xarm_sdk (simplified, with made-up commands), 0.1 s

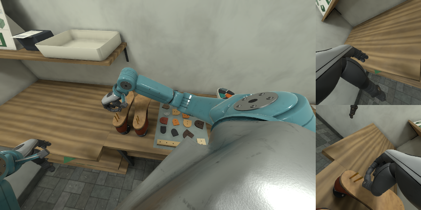R 499 -113 196, 0 0 -100, 76 65 0, 0, tips 17 41 107, 19 52 109, 6 43 74. L 482 184 187, 0 0 -100, -100 0 0, 96, tips 15 12 123, 21 -106 124, 4 -106 125. Base. Head -42 49. Camera 109 -52 628, 48 -44 -76, -67 -74 0
right.set_servo_cartesian([499.1, -113.2, 195.8, 180.0, -0.1, 130.3])
right.set_gripper_position(0)
right.move_thumb(17.3, 40.6, 107.0)
right.move_index(18.9, 52.3, 108.5)
right.move_middle(6.4, 43.2, 73.7)
left.set_servo_cartesian([482.2, 183.5, 186.7, -180.0, 0.0, -90.0])
left.set_gripper_position(850)
left.move_thumb(15.1, 12.0, 123.1)
left.move_index(21.2, -105.7, 124.2)
left.move_middle(4.1, -106.2, 125.3)
base.move(0.0, 0.0, 0.0)
head.move(-42.4, 49.2)

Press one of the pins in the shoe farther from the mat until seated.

right.set_servo_cartesian([497.7, -113.3, 191.8, 179.9, -0.1, 130.3])
right.move_thumb(18.2, 42.1, 104.9)
right.move_index(20.0, 49.0, 106.4)
right.move_middle(6.4, 43.2, 70.7)
left.set_servo_cartesian([482.3, 183.5, 186.6, -180.0, 0.0, -90.0])
base.move(0.1, 0.0, 0.0)
head.move(-42.2, 49.2)
